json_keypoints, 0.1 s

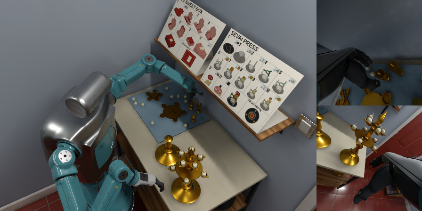R 462 -194 248, 0 0 -100, 90 43 0, 96, tips 15 -12 123, 21 106 124, 4 106 125. L 486 584 117, -1 0 -100, 2 -100 0, 56, tips 15 -11 125, 24 -82 126, 7 -83 126. Base. Camera 697 -719 1347, -23 67 -71, 95 32 -1
{"right": {"points": [461.8, -193.7, 367.8, 409.3, -219.1, 247.9, 513.9, -169.0, 247.6], "thumb": [15.0, -12.0, 123.1], "index": [21.2, 105.6, 124.3], "middle": [4.1, 106.3, 125.3]}, "left": {"points": [486.6, 584.4, 236.8, 486.5, 546.1, 116.8, 485.0, 622.5, 116.7], "thumb": [15.4, -11.1, 124.5], "index": [24.3, -82.4, 125.8], "middle": [6.5, -82.6, 125.7]}, "base": [0.0, 0.0, 0.000]}

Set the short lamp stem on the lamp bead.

{"right": {"points": [461.7, -193.9, 368.0, 409.2, -219.2, 248.2, 513.8, -169.2, 247.8]}, "left": {"points": [486.5, 589.2, 233.0, 487.9, 550.9, 113.0, 485.5, 627.4, 113.0], "thumb": [15.4, -11.2, 124.5], "index": [24.3, -82.6, 125.8], "middle": [6.5, -82.7, 125.7]}, "base": [0.1, 0.0, 0.000]}
